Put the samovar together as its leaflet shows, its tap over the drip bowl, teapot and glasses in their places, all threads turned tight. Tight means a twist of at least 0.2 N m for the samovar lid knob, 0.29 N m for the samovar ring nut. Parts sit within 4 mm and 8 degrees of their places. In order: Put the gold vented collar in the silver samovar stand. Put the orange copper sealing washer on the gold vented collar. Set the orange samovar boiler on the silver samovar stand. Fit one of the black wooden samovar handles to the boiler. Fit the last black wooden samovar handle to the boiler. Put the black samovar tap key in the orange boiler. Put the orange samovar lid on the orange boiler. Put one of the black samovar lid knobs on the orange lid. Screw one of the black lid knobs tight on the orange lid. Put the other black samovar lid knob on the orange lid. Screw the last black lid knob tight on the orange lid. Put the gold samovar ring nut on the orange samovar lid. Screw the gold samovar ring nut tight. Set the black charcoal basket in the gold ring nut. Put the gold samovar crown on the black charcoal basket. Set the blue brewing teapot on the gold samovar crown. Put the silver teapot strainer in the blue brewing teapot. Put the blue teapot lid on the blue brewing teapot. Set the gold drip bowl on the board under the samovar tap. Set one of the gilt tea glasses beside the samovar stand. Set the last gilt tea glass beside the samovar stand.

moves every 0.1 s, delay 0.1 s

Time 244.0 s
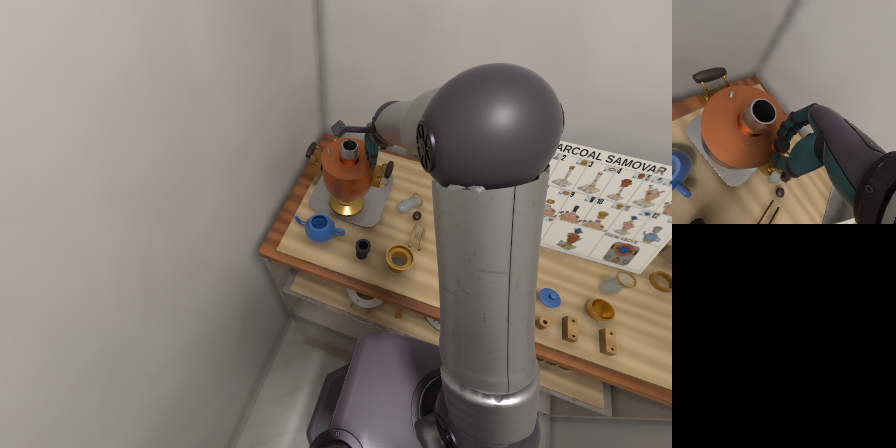C559 R528651393501600498493502600027t516526624i523568625m506568625r490541558l479541553e539542298

R501495500502477502500
R500497499m500501500r500499503
Rr500498503l500500502
Rr500499503
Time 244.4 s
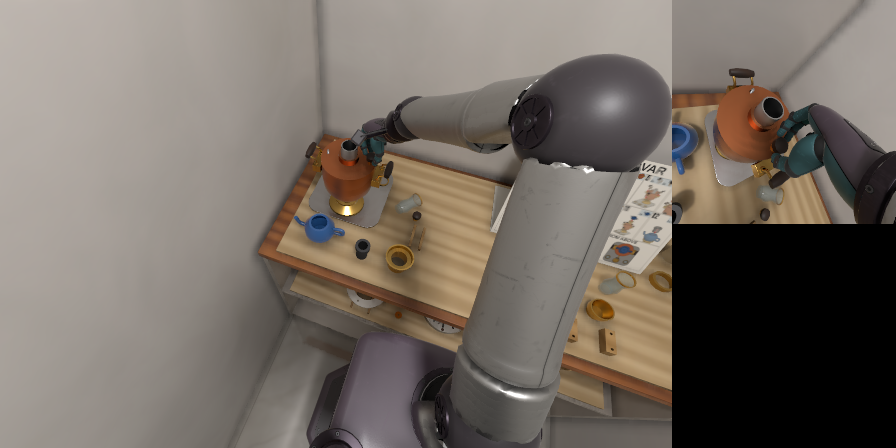C559 R528650393500600501461500592027t516526624i523568625m506568625r491541561l478540555e556543301

hold
Rt499504500i500497500m500496500r499501503l501499503
hold
Rt500504500i500497500m500496500
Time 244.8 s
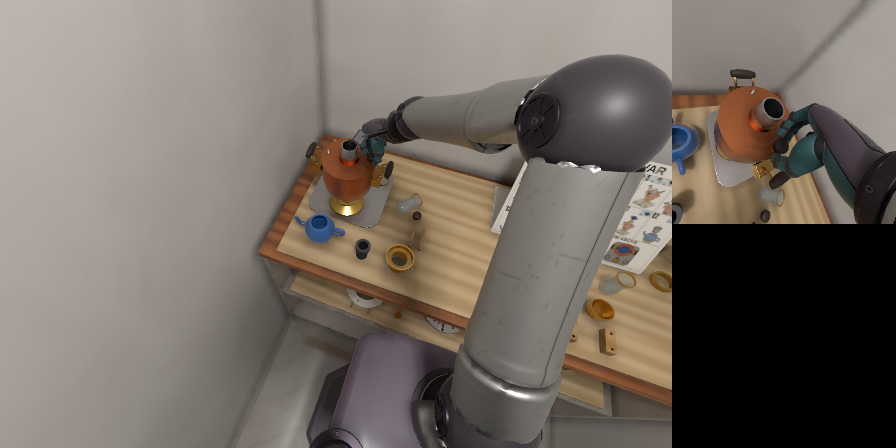C559 R528650393500600501461499592027t515526624i523568625m506568625r490540564l478540557e557543301

R500499499500501500500t500499500i500496500m500496500r500500501
Rm500501500
Rt500501500i500501500m500499500
R501499498500503500500t501510498i500499500m500497499r500500499
